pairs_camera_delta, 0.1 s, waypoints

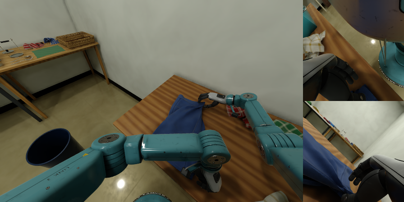R 335 18 703, -37 41 83, -71 -70 3, 32, tips 15 23 124, 21 70 125, 4 70 125. L 173 298 422, -26 49 83, -70 -69 19, 33, tips 15 -23 124, 21 -71 125, 4 -71 125. Base. Head -6 46. Camera 561, 0 -70 -72

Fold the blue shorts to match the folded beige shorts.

R: position x=+13 y=-13 z=-36 rotation rx=-3.5 ry=+5.0 rz=-0.6 grip=-1 thumb thumb_x=+0 thumb_y=-1 thumb_z=+0 index index_x=+0 index_y=+1 index_z=+1 | L: position x=-10 y=-35 z=-23 rotation rx=-3.5 ry=+1.1 rz=-4.6 grip=-1 thumb thumb_x=+0 thumb_y=+1 thumb_z=+0 index index_x=+0 index_y=-1 index_z=+0 middle middle_x=+0 middle_y=-1 middle_z=+0 | base forward=+0 left=+0 turn_left=+0.0 | head pan=+0.2 tilt=-0.1
